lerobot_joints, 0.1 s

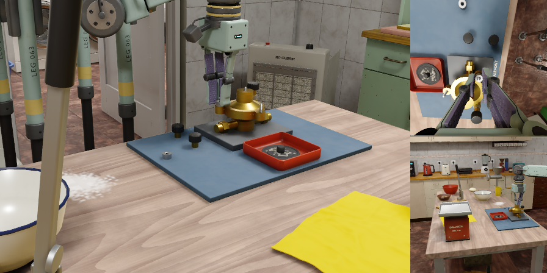R joints -63 109 81 116 69 90 38, 648 14 90, 0 0 -100, -100 4 0, 13. Torso joints 501. Camera 1341 -631 371, -70 61 -36, 65 76 2
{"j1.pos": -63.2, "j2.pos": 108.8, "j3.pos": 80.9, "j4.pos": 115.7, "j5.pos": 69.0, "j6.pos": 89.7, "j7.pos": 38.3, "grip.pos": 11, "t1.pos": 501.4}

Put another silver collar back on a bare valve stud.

{"j1.pos": -63.2, "j2.pos": 108.7, "j3.pos": 81.0, "j4.pos": 115.8, "j5.pos": 69.2, "j6.pos": 89.5, "j7.pos": 38.2, "grip.pos": 20, "t1.pos": 501.1}
